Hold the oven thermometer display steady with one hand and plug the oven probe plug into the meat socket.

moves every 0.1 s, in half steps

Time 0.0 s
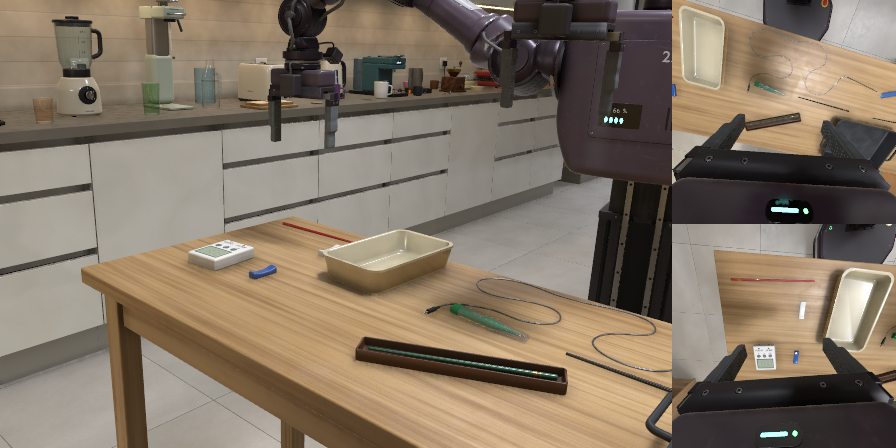C517 R484543536500600500583500444110e535466590 L567517450500600500583500444110e649440465

R504498502 L504498502
B499499501
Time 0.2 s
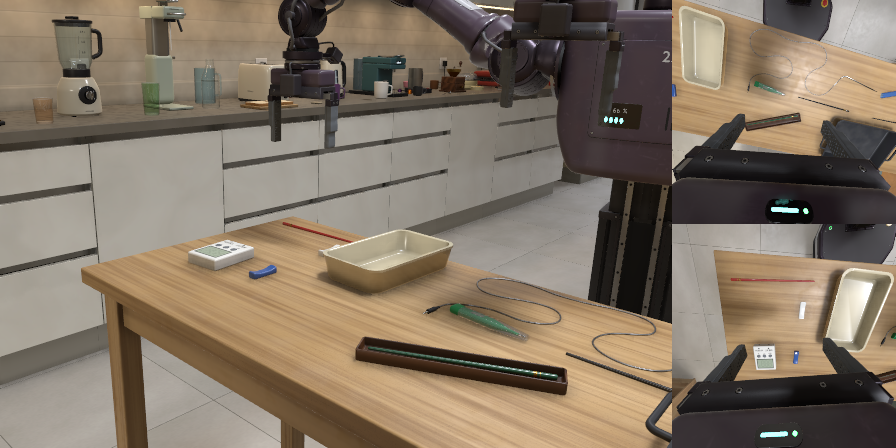C517 R484543536500600500583500444110e535466590 L567517451500600500583500444110e649440465

B497495503
B495489505
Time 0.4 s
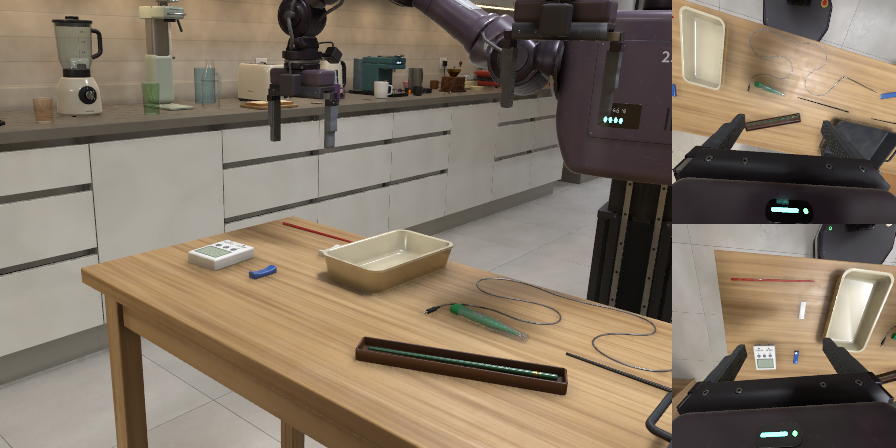C517 R484543536500600500583500444110e535466590 L567517451500600500583500444110e649440466

B492483507
B489478510
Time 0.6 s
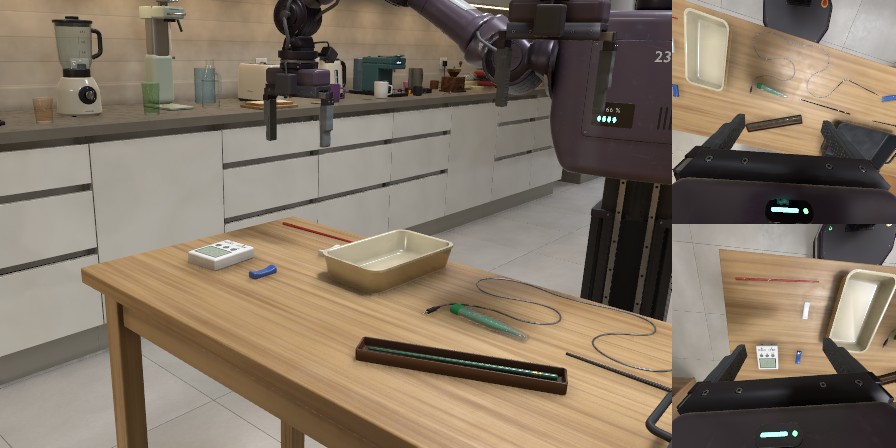C517 R481543538500600500584500445110e532466592 L565517454500600500584500445110e648440469

B487473512
B485468515
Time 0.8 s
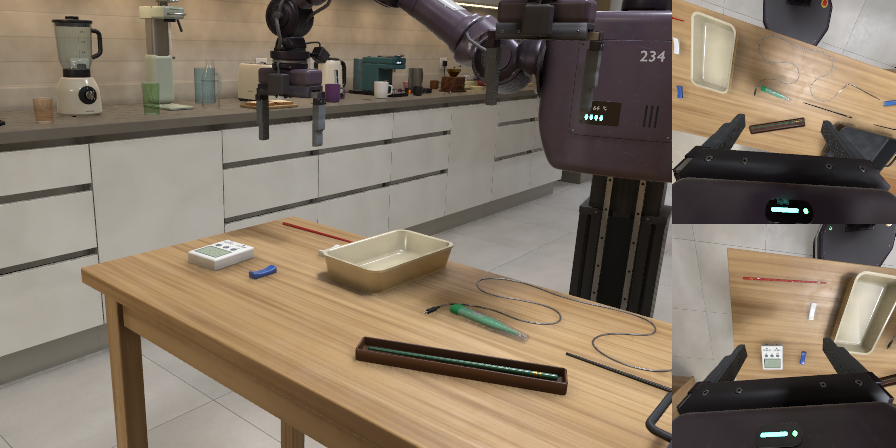C517 R478543541500600500585500447110e528466596 L563517459500600500585500447110e646440475

B482464517
B480460519
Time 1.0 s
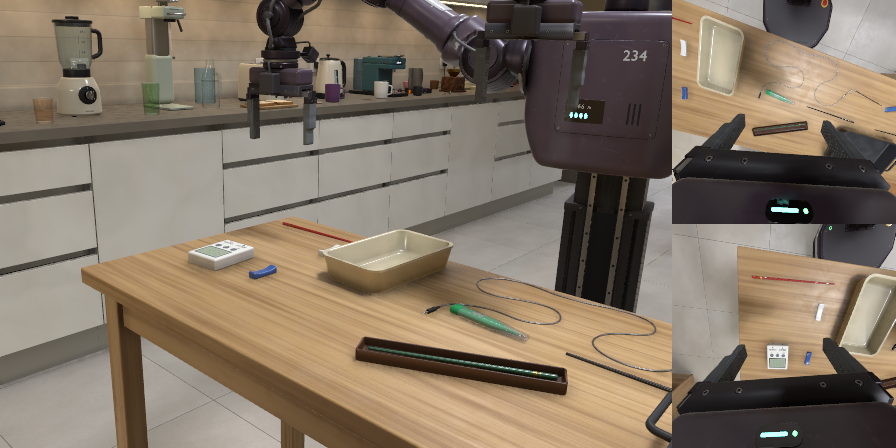C517 R473543545500600500586500449110e522466601 L561517465500600500586500449110e643440483

L504500502 B479456520
B478453521
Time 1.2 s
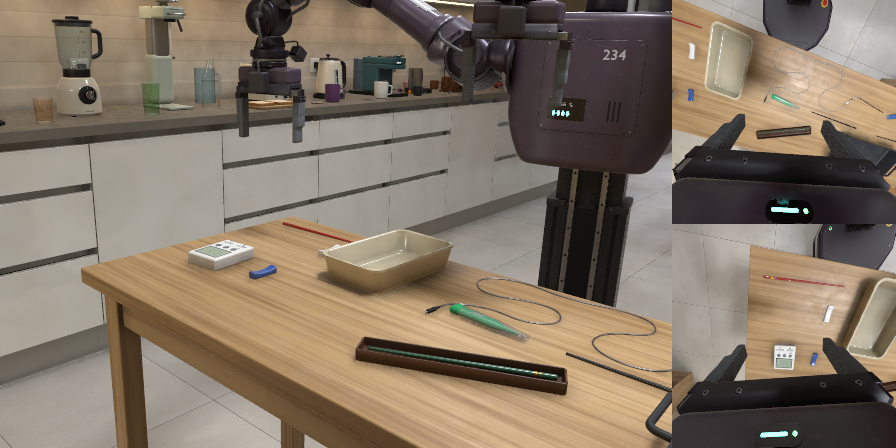C517 R467543549500600500588500452110e514466606 L558517472500600500588500452110e639440492

B476450523
B475447525
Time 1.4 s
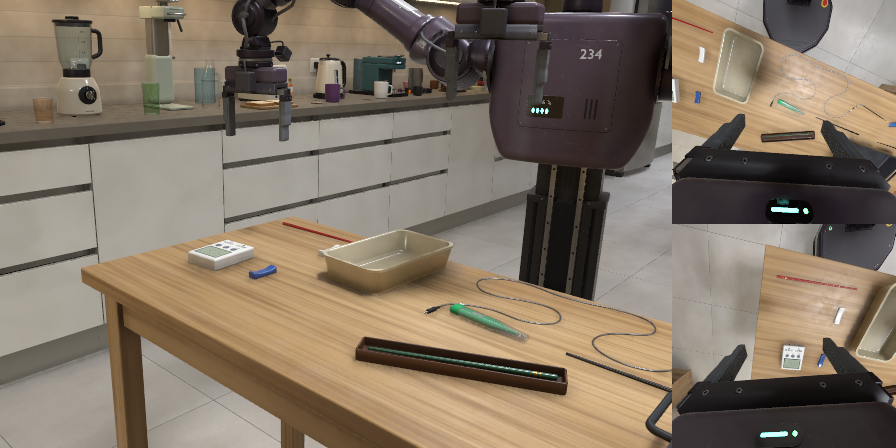C517 R460543553500600500590500455110e506466612 L553517480500600500590500455110e634440503

B474445526
B474444525
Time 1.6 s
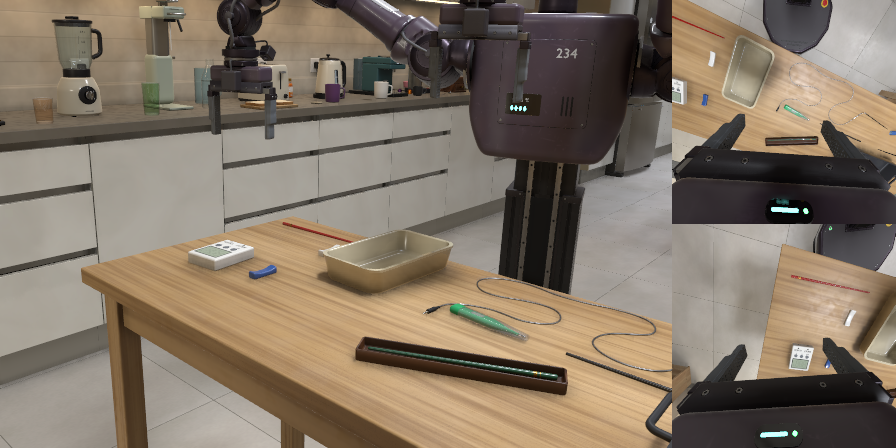C517 R453543558500600500591500459110e496466618 L549517488500600500591500459110e629440514

B473442526
B473442527
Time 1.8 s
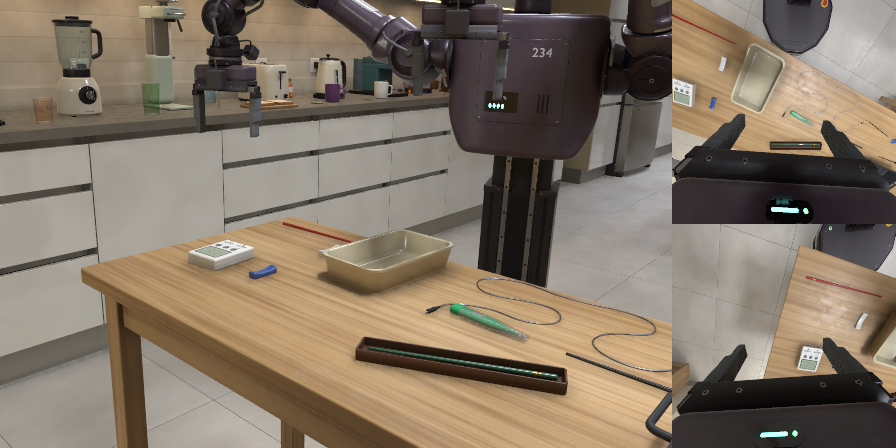C517 R444543562500600500593500463110e485466624 L543517497500600500593500463110e622440526

B473443527
B473443526
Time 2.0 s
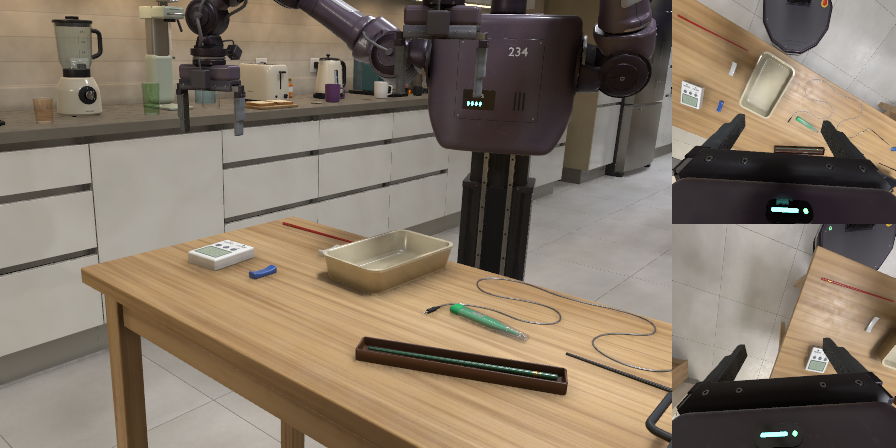C517 R436543566500600500594500467110e474466630 L537517505500600500594500467110e616440537

B473444525
B474446525
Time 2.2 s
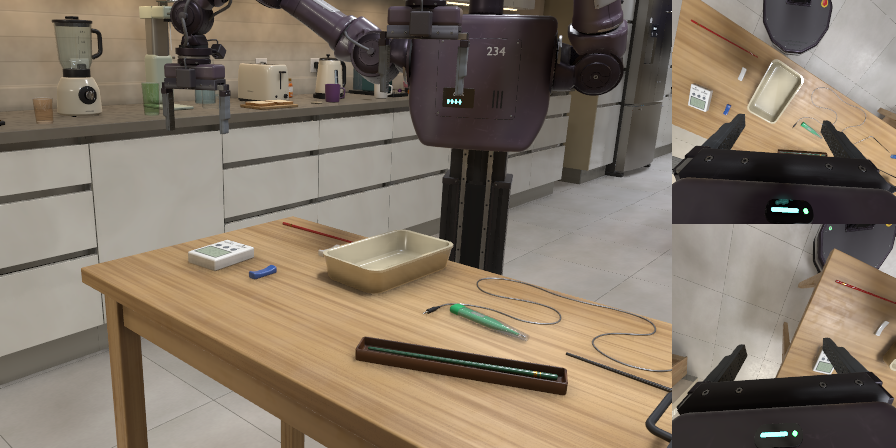C517 R428543570500600500596500470110e464466635 L532517513500600500596500470110e608440548

B476449524
B477451523
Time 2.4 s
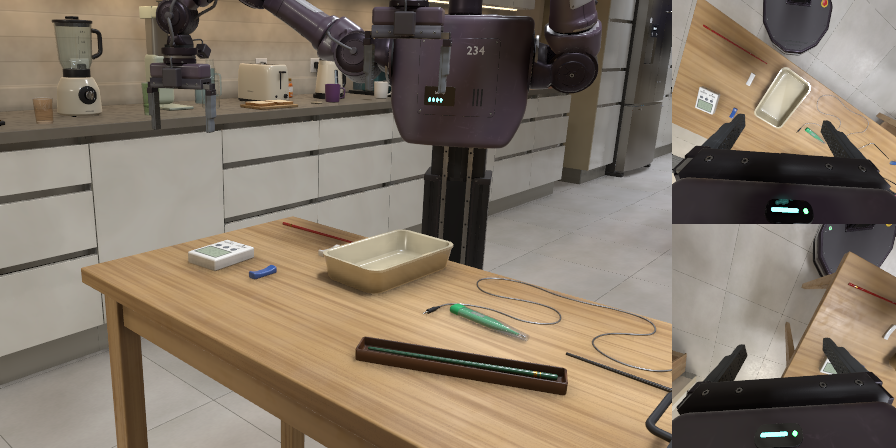C517 R421543573500600500597500474110e453466639 L526517520500600500597500474110e601440558

B478454521
B480457520
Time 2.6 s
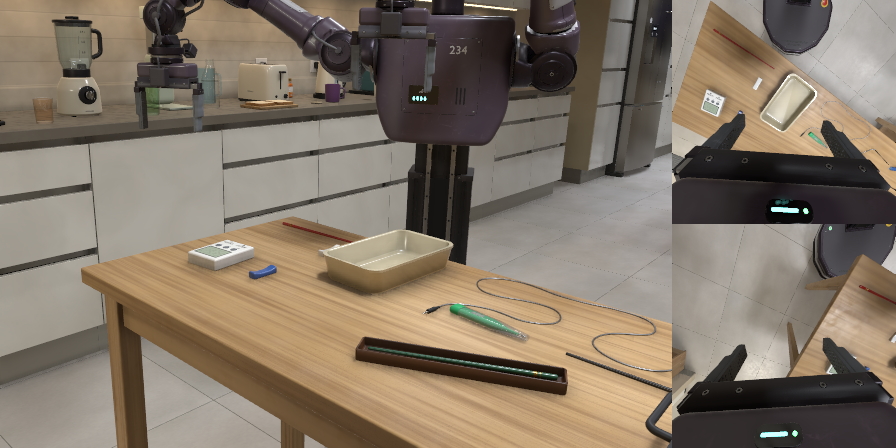C517 R414543576500600500597500477110e444466643 L521517525500600500597500477110e595440566

B482462517
B483466515
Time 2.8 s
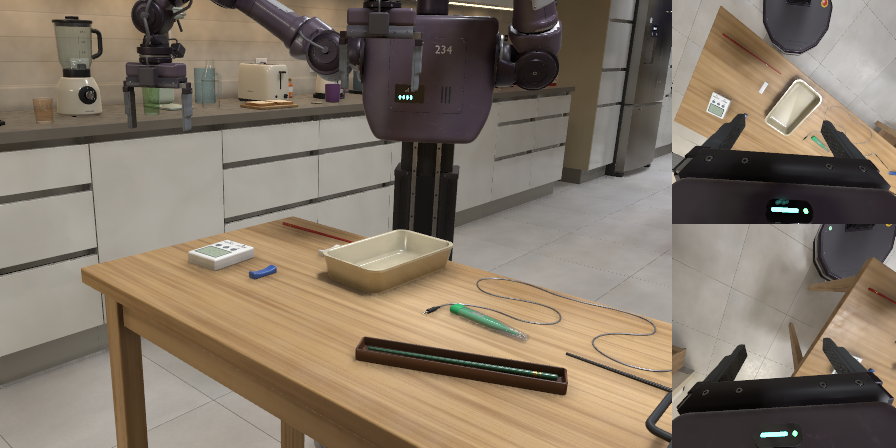C517 R408543578500600500598500480110e436466646 L517517530500600500598500479110e589440573

B485471514
B488476512
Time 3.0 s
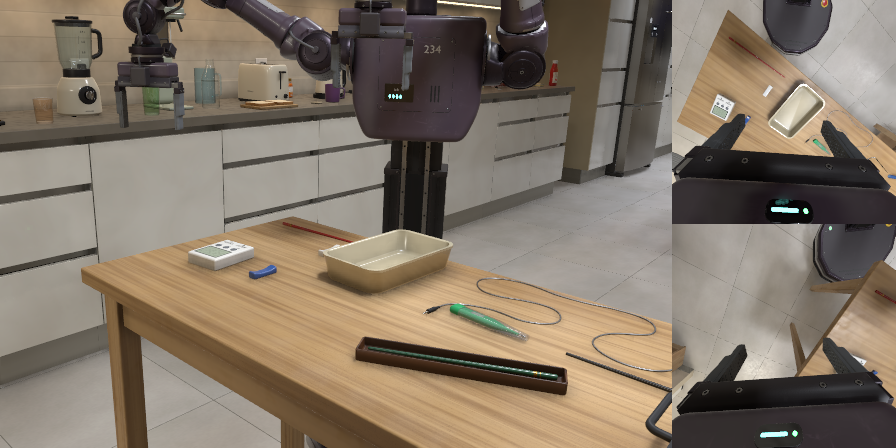C517 R404543579500600500598500482110e430466648 L513517534500600500598500482110e585440579

B491481509
B493486506
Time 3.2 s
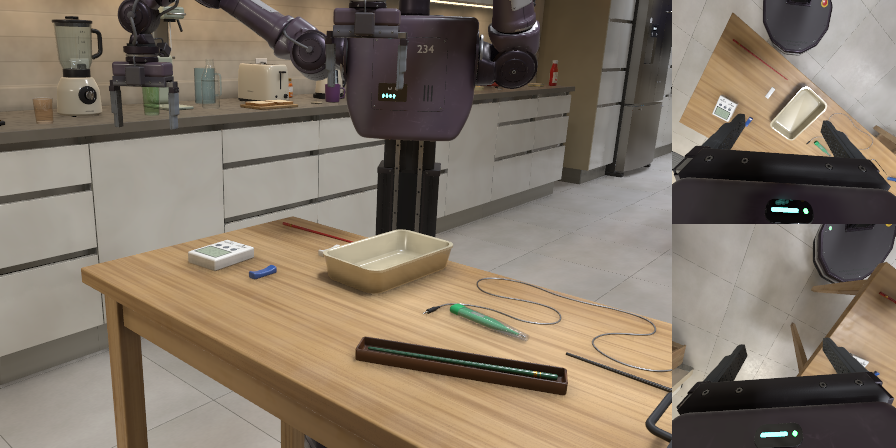C517 R401543580500600500599500483110e426466649 L511517536500600500599500483110e582440582

B496491504
hold
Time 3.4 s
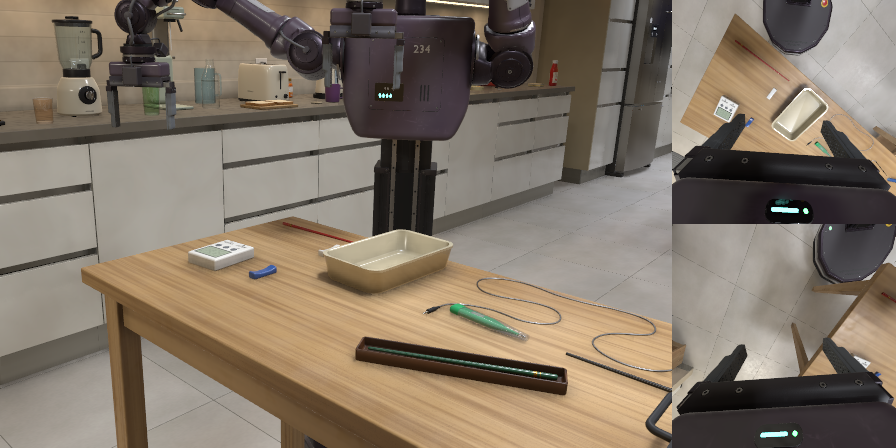C517 R400543580500600500599500483110e424466650 L510517537500600500599500483110e580440584

hold
hold
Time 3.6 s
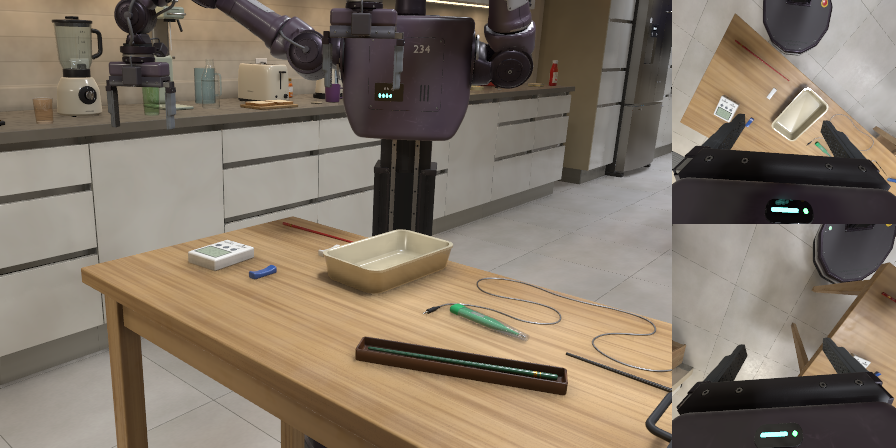C517 R400543580500600500599500483110e424466650 L511517536500600500599500483110e580440584

hold
hold
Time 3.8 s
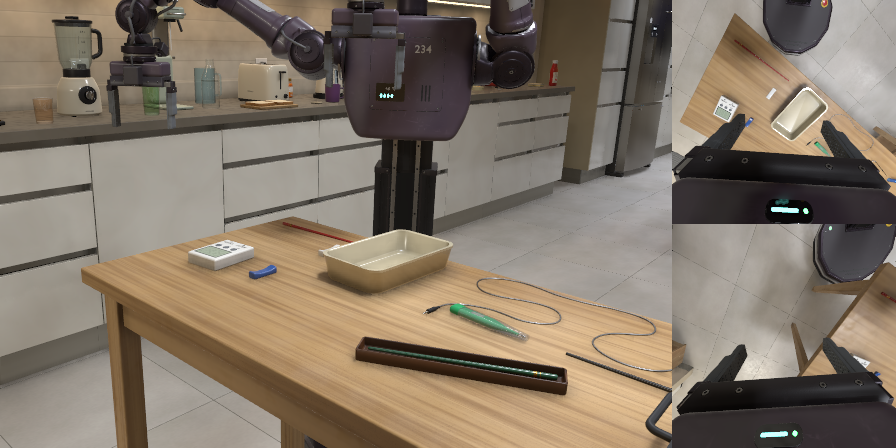C517 R401543580500600500599500483110e424466650 L511517536500600500599500483110e580440584

hold
hold
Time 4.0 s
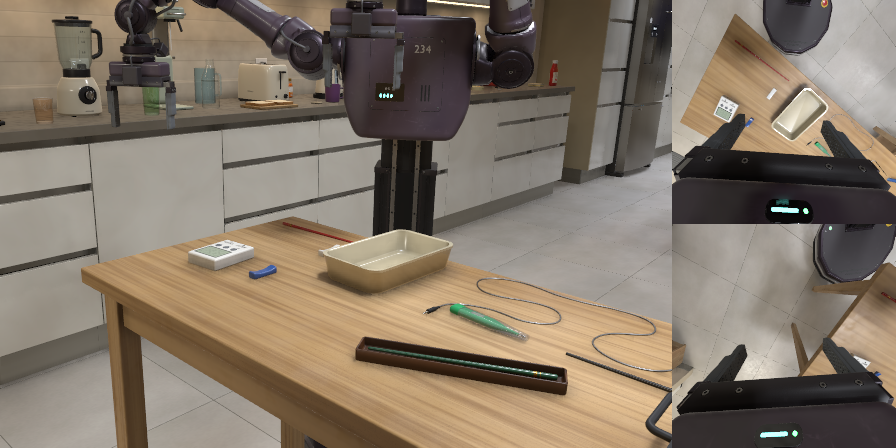C517 R400543580500600500599500483110e424466650 L510517537500600500599500483110e580440584

hold
hold
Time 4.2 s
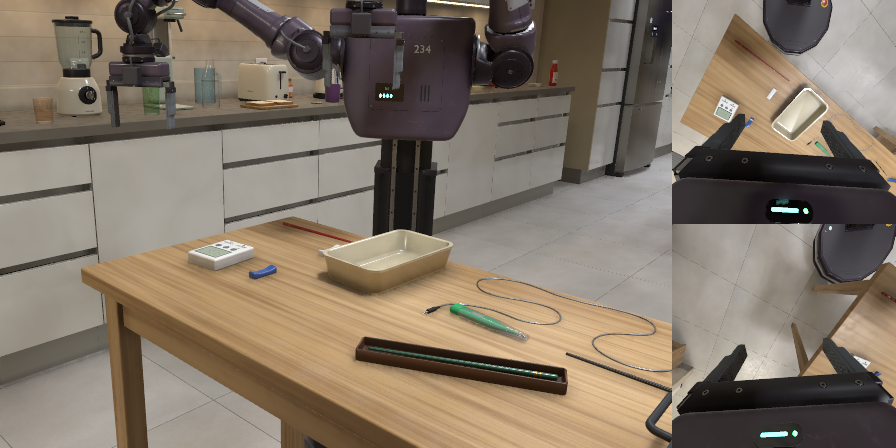C517 R400543580500600500599500483110e424466650 L510517537500600500599500483110e580440584

R508500497500494500500 L506502496502494501497
R511502490500484500500e506484481 L510508487504486500487
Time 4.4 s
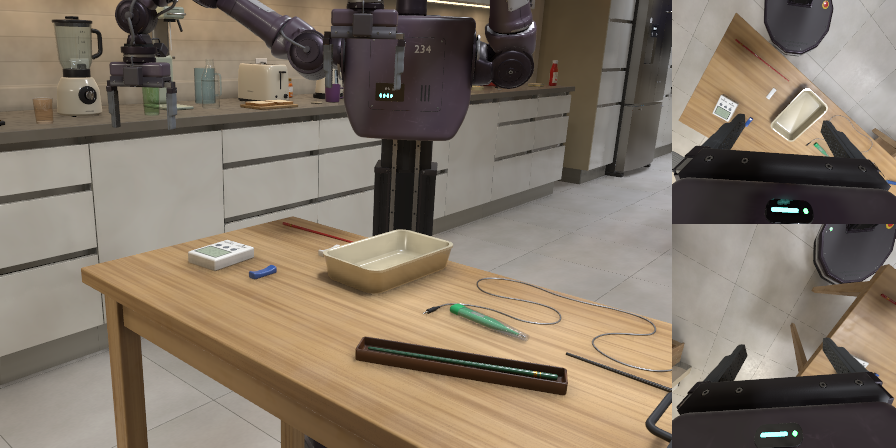C517 R401543579501600500599499487110e424466649 L511518536500600501599500486110e580440583

R519506476502472501500e515466465 L515516472506472501500
R530510463504458502496e522456451 L521526457509460500471
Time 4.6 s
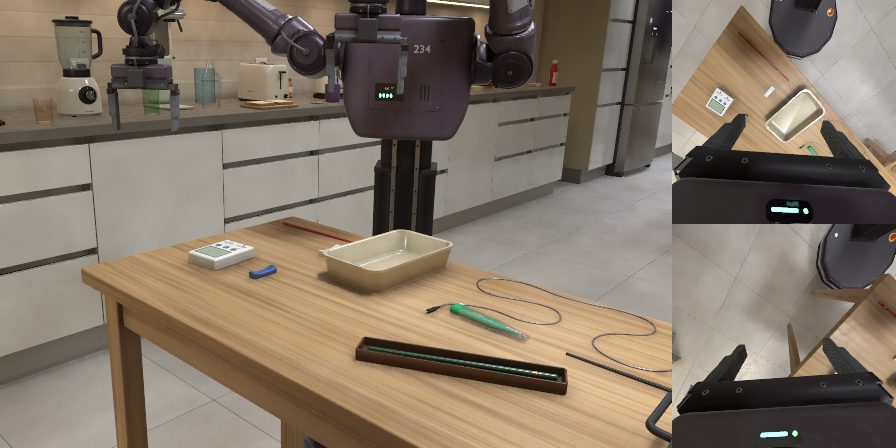C517 R402544577500600501600500495110e426463646 L512519533500600503600500495109e580442581

R541516448504444502500e517466437 L529534440514448502500
R546520440504432502494e511478431 L533542431515436505470
